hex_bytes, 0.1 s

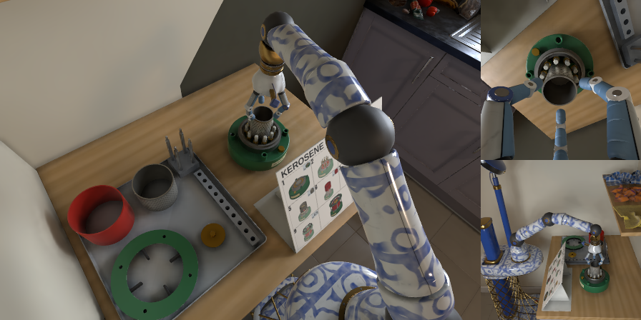R 101 585 557, 0 100 -1, -91 0 41, 67, tips 0 -41 147, 36 21 147, -36 21 147. Base. Camera 1636, 4 84 54, 100 -5 0

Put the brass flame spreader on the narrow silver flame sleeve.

90A80080B7FE7FF7F2AF380082F8017DA7E68018277EA801800800800
